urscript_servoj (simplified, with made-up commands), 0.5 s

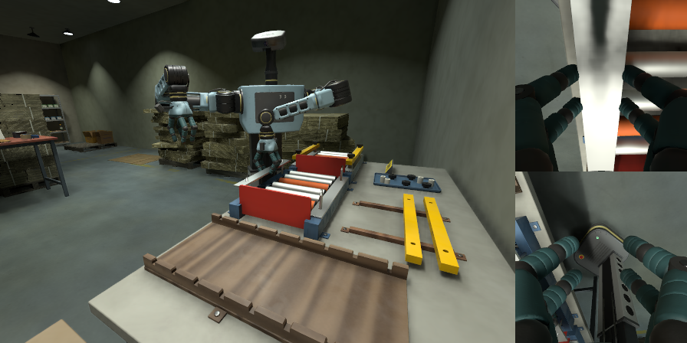R joints 81 100 -64 122 -79 104 -16, 332 -420 261, 0 0 -100, -78 -63 0, 39, tips 19 -28 131, 19 28 131, -19 28 131, -19 -28 131. L joints 96 -1 -105 103 -89 75 152, 308 -88 104, 2 1 -100, 67 74 2, 34, tips 19 25 130, 19 -26 130, -19 -25 131, -19 25 130. Torso joints 809. Base. Camera 1243 -313 379, -94 18 -28, 20 98 -3
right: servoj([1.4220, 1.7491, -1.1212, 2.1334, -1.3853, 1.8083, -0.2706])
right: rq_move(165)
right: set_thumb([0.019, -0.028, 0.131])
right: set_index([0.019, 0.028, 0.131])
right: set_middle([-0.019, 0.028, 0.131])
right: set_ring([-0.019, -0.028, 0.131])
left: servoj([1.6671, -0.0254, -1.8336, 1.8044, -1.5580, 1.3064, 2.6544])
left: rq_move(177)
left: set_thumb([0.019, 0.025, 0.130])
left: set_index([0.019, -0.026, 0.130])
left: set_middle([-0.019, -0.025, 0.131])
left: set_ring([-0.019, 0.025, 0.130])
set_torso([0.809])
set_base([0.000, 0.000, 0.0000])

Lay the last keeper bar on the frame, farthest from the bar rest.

right: servoj([1.4222, 1.7503, -1.1212, 2.1347, -1.3848, 1.8078, -0.2706])
left: servoj([1.6110, -0.1266, -1.9428, 1.7267, -1.6459, 1.2856, 2.7048])
left: rq_move(209)
left: set_thumb([0.019, 0.020, 0.129])
left: set_index([0.019, -0.015, 0.128])
left: set_middle([-0.019, -0.016, 0.129])
left: set_ring([-0.019, 0.016, 0.128])
